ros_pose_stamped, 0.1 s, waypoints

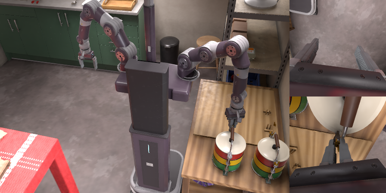R -103 -476 200, -1 -1 -100, -38 93 0, 14. L 172 528 267, 0 0 -100, 0 100 0, 94. Base. Camera -1248 -347 1396, 71 24 -67, 27 -96 -5
right_pose: {position: {x: -0.1035, y: -0.4756, z: 0.1996}, orientation: {x: 0.192, y: -0.981, z: 0.002, w: 0.005}}
right_gripper: {position: 0.0139}
left_pose: {position: {x: 0.1717, y: 0.5281, z: 0.2669}, orientation: {x: 0.000, y: -1.000, z: 0.001, w: 0.000}}
left_gripper: {position: 0.0940}
base: {forward: 0.0000, left: 0.0000, turn_left: 0.000}

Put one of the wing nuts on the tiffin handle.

right_pose: {position: {x: -0.1039, y: -0.4751, z: 0.1999}, orientation: {x: 0.195, y: -0.981, z: 0.004, w: 0.008}}
right_gripper: {position: 0.0000}
left_pose: {position: {x: 0.1718, y: 0.5284, z: 0.2666}, orientation: {x: 0.000, y: -1.000, z: 0.000, w: 0.000}}
base: {forward: -0.0001, left: 0.0002, turn_left: 0.000}
